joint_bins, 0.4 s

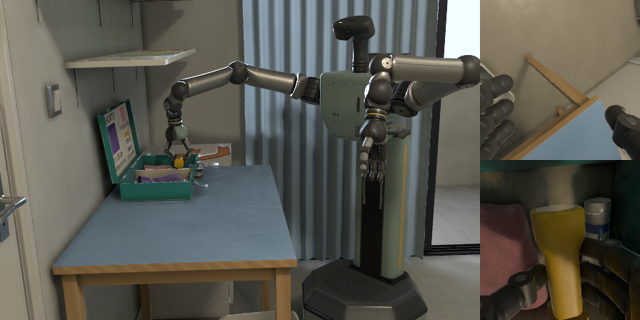R joints 113 34 -145 49 -72 43 -40, 633 -485 850, -4 3 -100, -78 63 5, 23, tips 0 -18 143, 23 23 146, 0 22 146, -23 23 146. L joints 135 61 -124 99 -78 -1 -35, 601 457 970, 41 18 -90, 84 32 44, 81, tips 0 50 145, 23 -49 147, 0 -49 146, -23 -49 147. Torso joints 588. Base. Camera 1736 1293 1352, -61 -76 -24, -77 63 -3

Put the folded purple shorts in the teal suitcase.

125 128 128 125 129 130 127 17 128 128 128 128 128 128 128 128 128 128 128 128 128 128 128 128 128 128 128 167 128 128 128 128 128 128 128 128 128 128 128 128 128 128 128 128
